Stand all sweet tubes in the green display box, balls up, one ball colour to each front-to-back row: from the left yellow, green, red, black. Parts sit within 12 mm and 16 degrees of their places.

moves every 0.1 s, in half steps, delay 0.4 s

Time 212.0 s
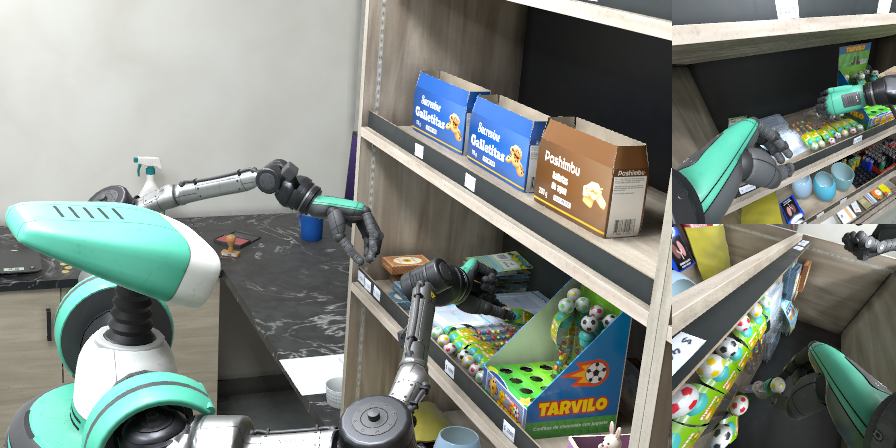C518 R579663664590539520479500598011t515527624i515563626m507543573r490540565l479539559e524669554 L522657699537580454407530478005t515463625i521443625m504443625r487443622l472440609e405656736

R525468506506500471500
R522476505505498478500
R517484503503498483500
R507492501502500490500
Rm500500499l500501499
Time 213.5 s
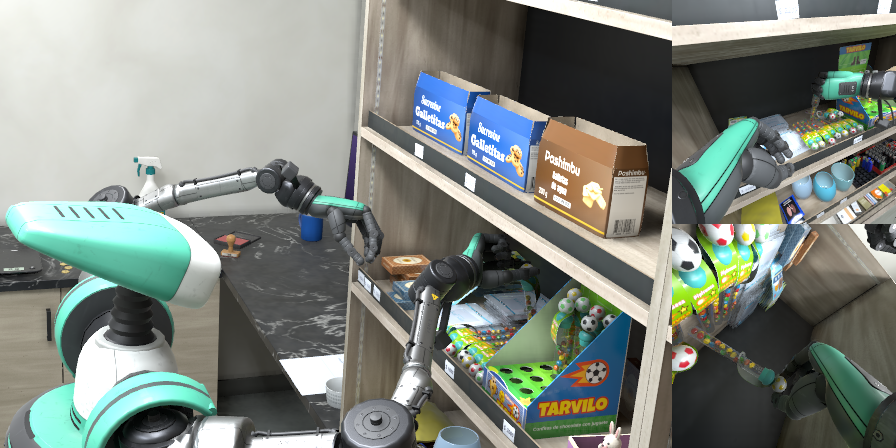C518 R587647666598500521479500598010t515528624i515562626m507543572r490540564l478540558e524670555 L522657699537580454407530478005t515463625i521443625m504443625r487443622l472440609e405656736

R500498500m500500497r500500497l501500498
R500496500t501507498i501494498
R500494500i501494498m500500497r500500497l500500498
R497488499m500500497r500501498l500500498
R492480497t500506499r500501498l500501498
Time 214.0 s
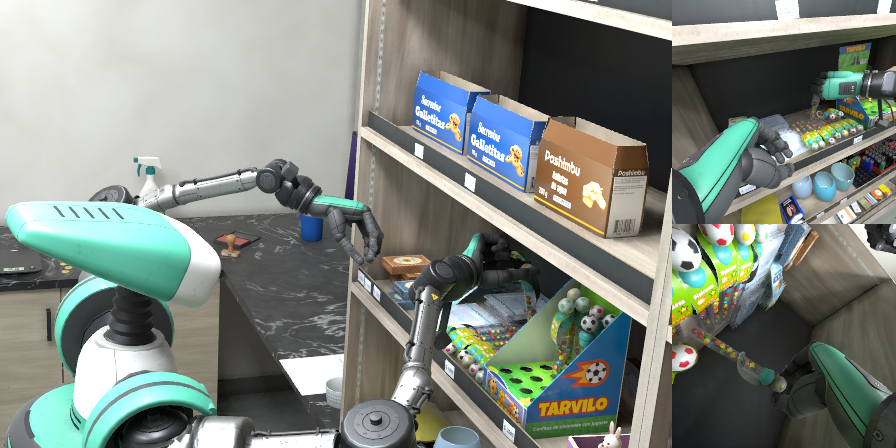C518 R587647666598500521479500598009t515529625i515562626m507544572r490541564l478540558e524670555 L522657699537580454407530478005t515463625i521443625m504443625r487443622l472440609e405656736

R479468494
R464456491501502502500
R446452484499504503500
R428456479500506504500e489466483
R414464477500506504500
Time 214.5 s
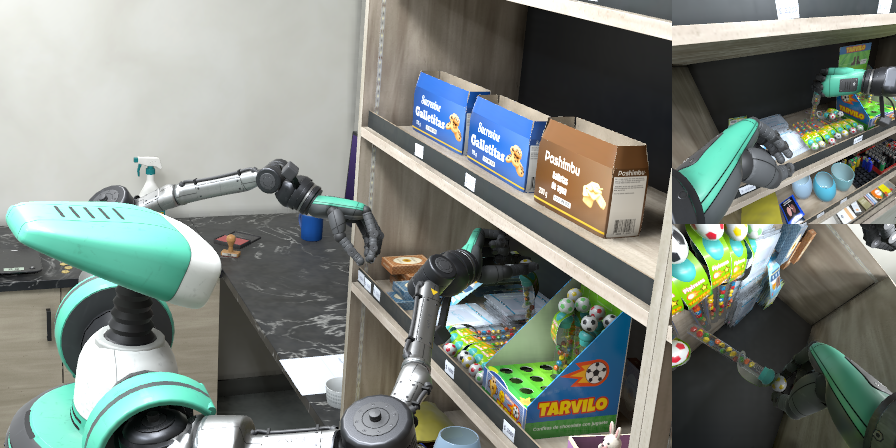C518 R586644666598500521479500598008t515530624i516561625m507544567r490541560l479540554e524669555 L522657699537580454407530478005t515463625i521443625m504443625r487443622l472440609e405656736

R405472475503508505500t501508498i501493499m500501499r499501499l500500499
R403484474504510505500t501509498i501492498m500501498r499501498
R400492473505510502500t501511497i501490497m500500497l500501498
R411496468505510502500t501511497i501489497m500500497r500501498
R429496454505510502500t501513496i502488496r500501498l500501498
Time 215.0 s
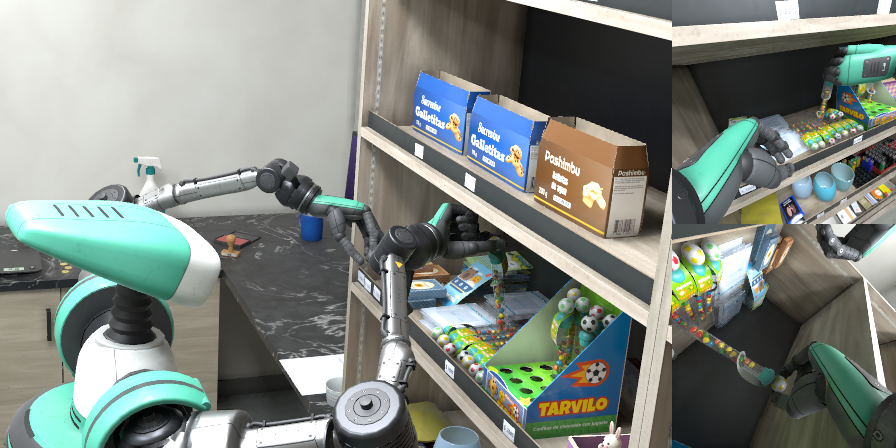C518 R570634661598502518482500598008t515530624i516561625m507544567r490541560l479541554e522662552 L522656699537580454407530478005t515463625i521443625m504443625r487443622l472440609e405655736

R461498437504510500500i502487496m500501499e486494458
R492500419503510501500e481504434
R513500407503510501500
R520500404501508502500
R519502411501508502500
